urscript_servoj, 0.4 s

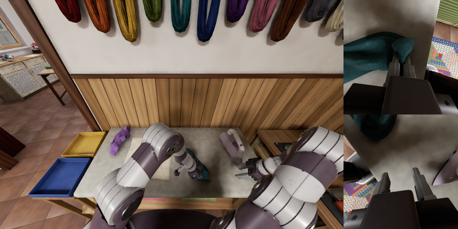R joints 53 34 7 113 -140 -47 31, 348 -384 962, 23 45 -86, 89 -46 -1, 50. L joints -41 35 19 105 -88 -23 46, 351 -168 917, -2 -52 -86, -100 -5 5, 10. Torso joints 737. Base. Camera 50 -3 1627, 77 0 -63, 0 -100 0
servoj([0.9261, 0.5940, 0.1281, 1.9791, -2.4503, -0.8126, 0.5491]) # right
rq_move(121) # right
servoj([-0.7098, 0.6145, 0.3397, 1.8332, -1.5343, -0.4083, 0.8083]) # left
rq_move(227) # left
set_torso([0.737])
set_base([0.000, 0.000, 0.0000])

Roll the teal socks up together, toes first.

servoj([-0.6322, 0.7786, 0.1383, 1.7875, -1.9111, -0.5699, 1.2795]) # left
rq_move(233) # left
